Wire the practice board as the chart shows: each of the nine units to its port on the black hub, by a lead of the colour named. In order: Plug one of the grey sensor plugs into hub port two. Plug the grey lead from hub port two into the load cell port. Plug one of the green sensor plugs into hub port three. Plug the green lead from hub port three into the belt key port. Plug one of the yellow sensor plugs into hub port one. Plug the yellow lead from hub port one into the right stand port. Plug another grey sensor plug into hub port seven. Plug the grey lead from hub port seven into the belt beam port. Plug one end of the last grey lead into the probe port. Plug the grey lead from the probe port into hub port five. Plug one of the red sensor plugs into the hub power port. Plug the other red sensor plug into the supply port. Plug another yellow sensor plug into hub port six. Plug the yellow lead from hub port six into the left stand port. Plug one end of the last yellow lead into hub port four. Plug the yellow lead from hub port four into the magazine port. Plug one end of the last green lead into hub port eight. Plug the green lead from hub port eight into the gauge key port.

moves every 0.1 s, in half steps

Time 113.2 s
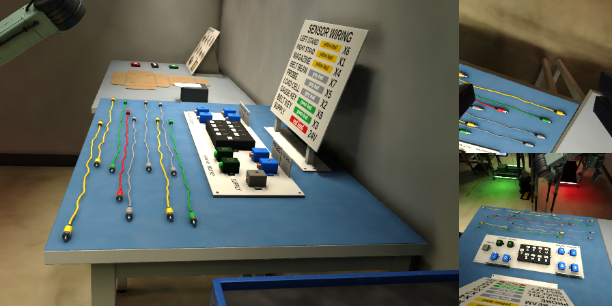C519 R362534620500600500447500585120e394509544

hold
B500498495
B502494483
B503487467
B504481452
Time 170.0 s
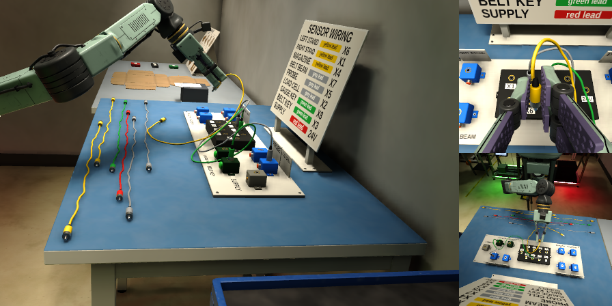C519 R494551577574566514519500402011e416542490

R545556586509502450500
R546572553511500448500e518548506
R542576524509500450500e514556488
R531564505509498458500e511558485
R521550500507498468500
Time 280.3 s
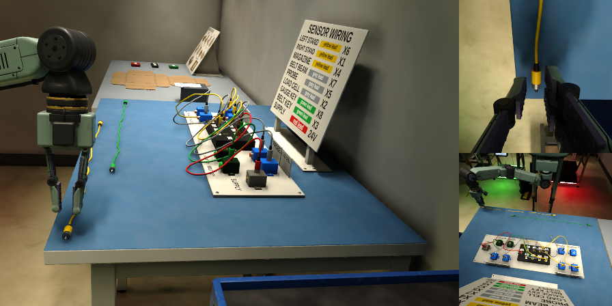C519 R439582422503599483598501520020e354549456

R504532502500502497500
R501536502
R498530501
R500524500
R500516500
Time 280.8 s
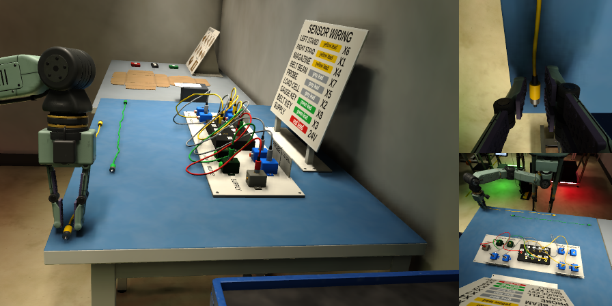C519 R439590422504598483598499519020e352553454

R500508500
hold
hold
R500500500500500500480
hold
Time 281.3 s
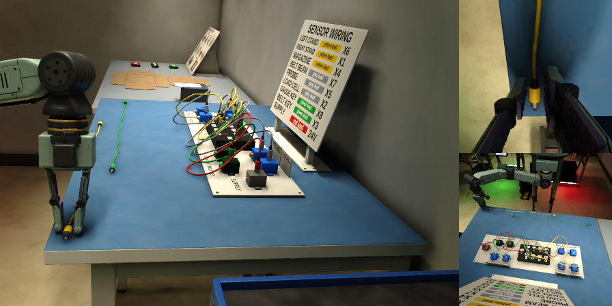C519 R439591422504598483598499519016e352553454

hold
hold
hold
hold
R500498500
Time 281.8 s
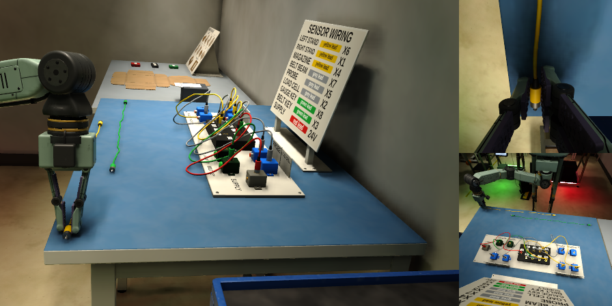C519 R439591422504598483598499519012e352553454

R500482500501502502500
R501462502503506500500
R506442513506516500500
R512430526507526502500
R521434561510536502500
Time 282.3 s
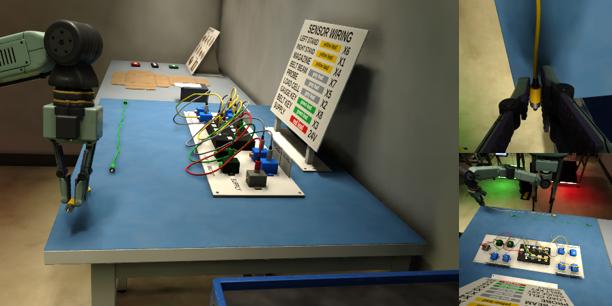C519 R441578426501599488600499504012e357547458

R527442593511542501500
R532450610513546500500
R534460610513546497500
R537468608515544495500
R542468609515544495500
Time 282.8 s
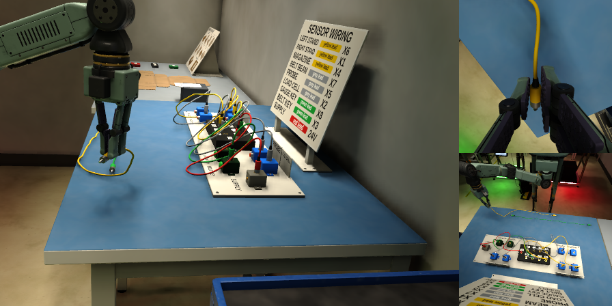C519 R450566455501600499593499463012e367541466

R545470604515544495500
R548470604515546493500
R551474602513546491500
R555474603514546488500
R559476602512544487500
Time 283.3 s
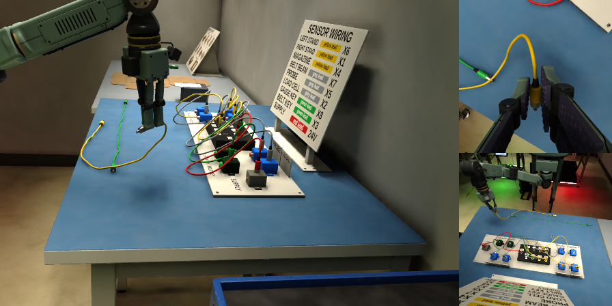C519 R464559483510599509569500428012e376538475

R562476600513544484500
R562476600514542483500
R559478602514540480500
R555480606515538474500
R550480610512536468500
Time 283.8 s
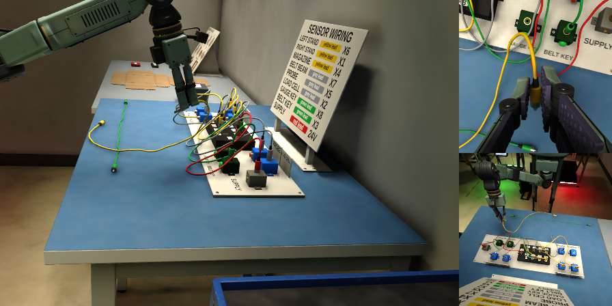C519 R480553511533594513538500408012e382536483

R547482610514530464500e500508494
R547486607514524461500e512528495
R549492606513518457500e515534495
R551494609512514453500e516528500
R555500606512508453500
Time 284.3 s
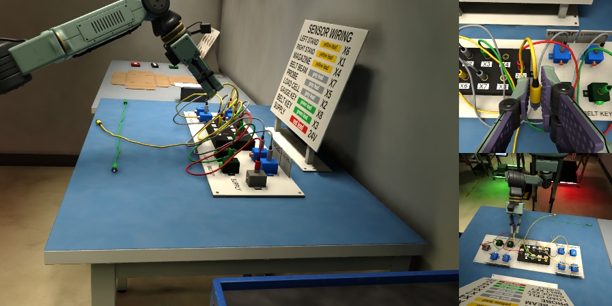C519 R493550540567573513520500402012e385541483

R558514601511504451500
R563538586509502452500
R565558573511502451500
R558572545511500451500
R542572522509498452500
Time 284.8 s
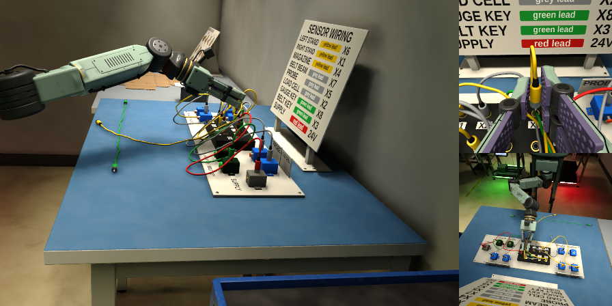C519 R509562558591538517518501402012e391554485

R529562506506498458500
R518544503504500468500
R508526501503500482500
R503510500
hold
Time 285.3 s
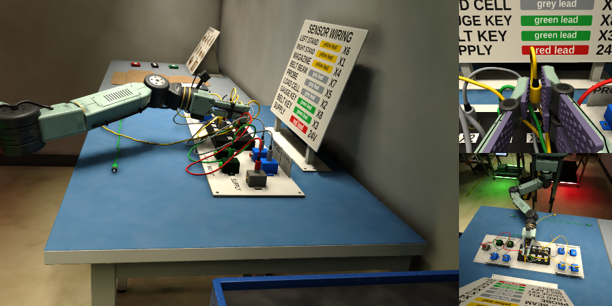C519 R513570559597519518519501402011e392572483

hold
hold
R504514489499500498500
R506528482
R505530485499498498500
R502524493
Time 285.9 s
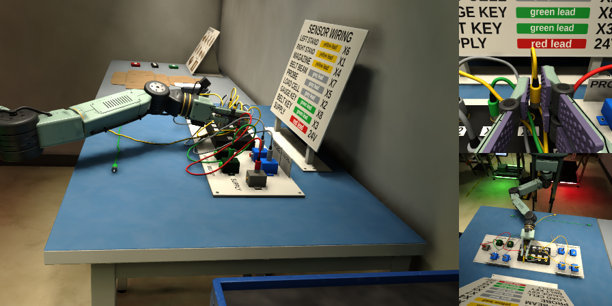C519 R514575557597518519519500402012e392576481

R500512497
R498506501
R495500510
R489500520
R485500526e507492505
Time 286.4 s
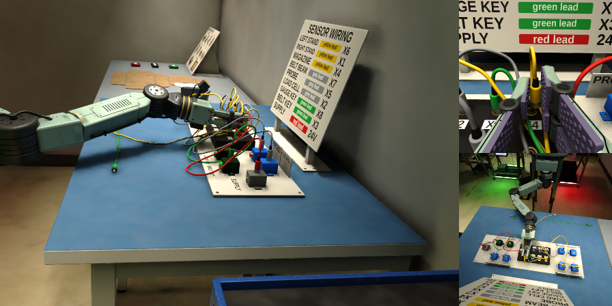C519 R512576558597518519519499402011e392577482

R486500523
R490498516
R497498505
R506500492
R513500484
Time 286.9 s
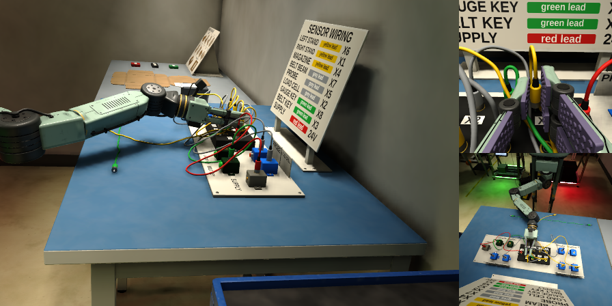C519 R510576561597518519519499402011e392576482

R511500485
R506500489
R503506495
R500512497
R500516500
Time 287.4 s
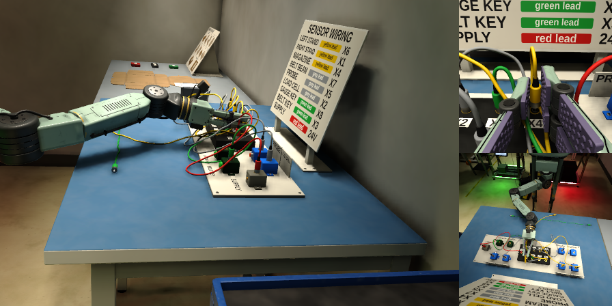C519 R512577559597518519519499402012e392577482

R500518500
R502524499
R502528499
hold
R503524500
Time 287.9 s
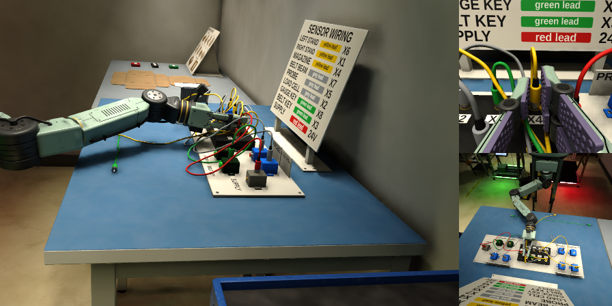C519 R512578559597515519519499402011e392580482

hold
hold
R503504500
R503486500
R503470500e503460500
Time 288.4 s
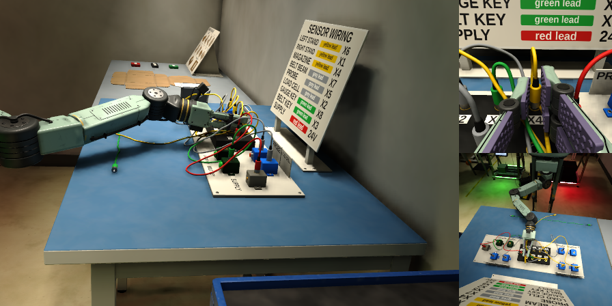C519 R512578559596518519519499402011e392578482

R500460500
R500470500
R500484500
R500488500
hold
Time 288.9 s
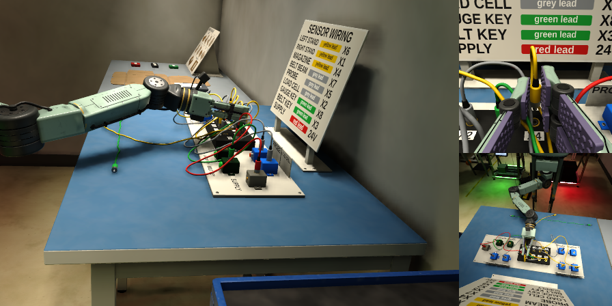C519 R512570559597518519519499402011e392572482

hold
hold
hold
R498514513498500501500
R495528525497500500500
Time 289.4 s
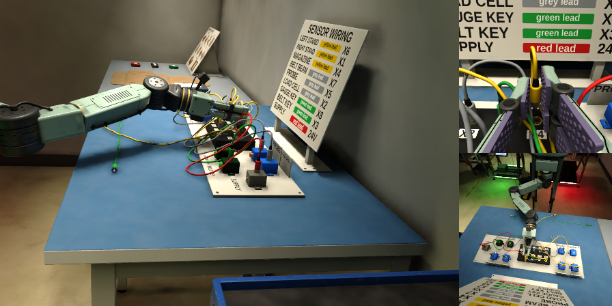C519 R512572560596519519519499402011e392573482

R497530521
R498524507
R500512500
R500506497
R502502490
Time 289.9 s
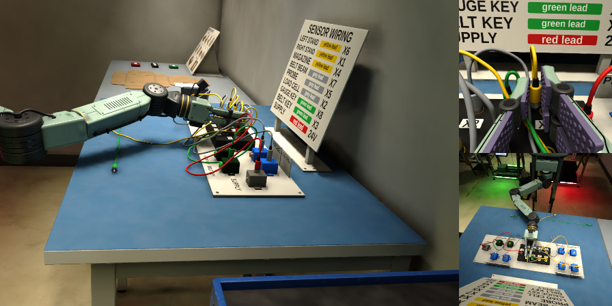C519 R512576562597518519519498402011e393577483

R504500480
R505500475
R504500478e494490487
R504500486e496488493
R502500496e500496500
